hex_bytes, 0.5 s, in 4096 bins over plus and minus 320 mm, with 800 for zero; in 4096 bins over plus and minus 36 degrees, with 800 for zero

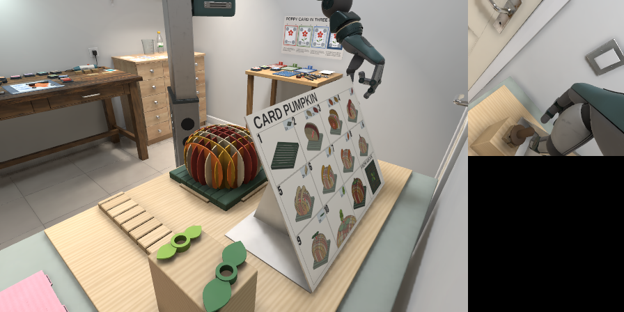R 337 178 700, -12 99 -12, 74 0 -67, 15, tips 15 25 125, 15 68 126, 7 44 74. Base. Camera 1246, 1 47 88, 100 -1 0

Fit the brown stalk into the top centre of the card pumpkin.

8278008D17EB7E77EDD6F800800800800800800800800800800800800
